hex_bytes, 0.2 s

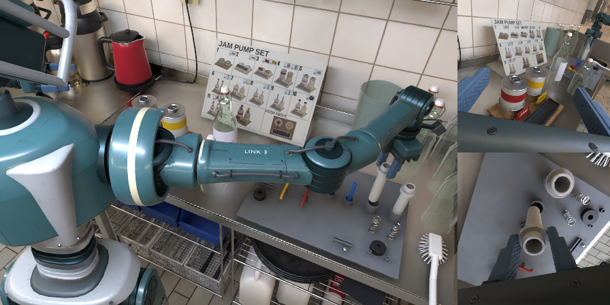R 412 640 632, 1 100 1, 25 1 -97, 36. L -500 546 938, 98 10 16, 16 1 -99, 110. Base. Camera 819, 0 68 73, 100 0 0

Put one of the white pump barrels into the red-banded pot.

72665767F89A8BF583FEF800800800800800800000800800800
